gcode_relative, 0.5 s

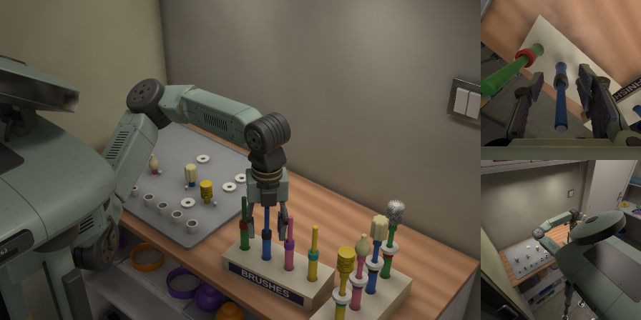R 526 -237 122, 0 0 -100, 71 -70 0, 52. Base. Camera -240 -874 993, 60 56 -57, 67 -74 -2

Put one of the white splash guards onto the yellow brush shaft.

G91 G1 X7.0 Y2.6 Z53.9
